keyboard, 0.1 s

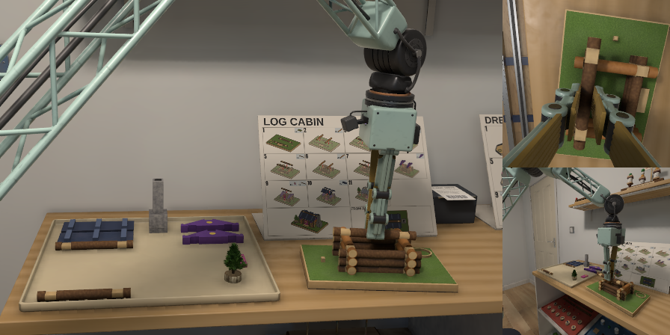R 257 420 1200, -3 100 0, 0 0 100, 17. Base. Camera 1355, 1 25 97, 100 -3 0

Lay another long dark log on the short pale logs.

> d2 f1 s1 x7
